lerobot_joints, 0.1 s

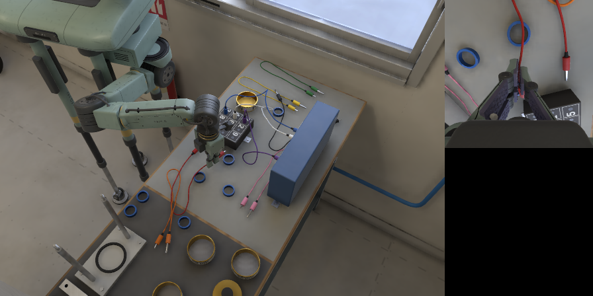R joints 101 108 -72 109 113 -100 137, 546 -294 960, 0 0 -100, -83 56 0, 1. Torso joints 590. Base. Camera 808 -895 1963, -20 54 -82, 95 31 -3
{"j1.pos": 100.8, "j2.pos": 108.0, "j3.pos": -72.4, "j4.pos": 108.6, "j5.pos": 113.0, "j6.pos": -99.9, "j7.pos": 136.9, "grip.pos": 1, "t1.pos": 589.8, "forward.pos": 0.0, "left.pos": 0.0, "turn_left.pos": 0.0}

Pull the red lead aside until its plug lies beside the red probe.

{"j1.pos": 106.0, "j2.pos": 105.4, "j3.pos": -70.4, "j4.pos": 115.6, "j5.pos": 113.0, "j6.pos": -100.5, "j7.pos": 133.6, "grip.pos": 0, "t1.pos": 589.7, "forward.pos": 0.1, "left.pos": 0.0, "turn_left.pos": 0.0}
